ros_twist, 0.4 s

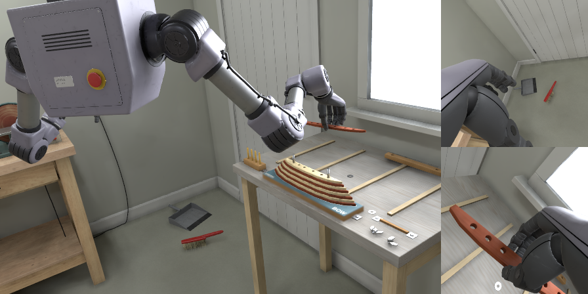R 534 -520 200, 0 -1 -100, 91 -42 0, 19, tips 15 29 124, 22 64 125, 5 63 125, -12 62 122, -30 59 110. L 459 354 293, 1 0 -100, -100 1 -1, 96, tips 15 12 123, 26 -105 124, 5 -106 125, -16 -106 122, -39 -100 104. Base. Camera -788 -570 661, 88 31 -36, 29 -95 -13

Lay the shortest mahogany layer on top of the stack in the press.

right_twist: {linear: {x: 0.000, y: 0.000, z: 0.000}, angular: {x: 0.00, y: 0.00, z: 0.00}}
right_gripper: {position: 0.004}
right_thumb: {thumb_x: 0.000, thumb_y: 0.000, thumb_z: 0.000}
right_index: {index_x: 0.000, index_y: 0.000, index_z: 0.000}
right_middle: {middle_x: 0.000, middle_y: 0.000, middle_z: 0.000}
right_ring: {ring_x: 0.000, ring_y: 0.000, ring_z: 0.000}
right_little: {little_x: 0.000, little_y: 0.000, little_z: 0.000}
left_twist: {linear: {x: 0.000, y: 0.000, z: 0.000}, angular: {x: 0.00, y: 0.00, z: 0.00}}
left_gripper: {position: 0.096}
left_thumb: {thumb_x: 0.000, thumb_y: 0.000, thumb_z: 0.000}
left_index: {index_x: 0.000, index_y: 0.000, index_z: 0.000}
left_middle: {middle_x: 0.000, middle_y: 0.000, middle_z: 0.000}
left_ring: {ring_x: 0.000, ring_y: 0.000, ring_z: 0.000}
left_little: {little_x: 0.000, little_y: 0.000, little_z: 0.000}
cmd_vel: {linear: {x: -0.051, y: 0.276}, angular: {z: -0.322}}
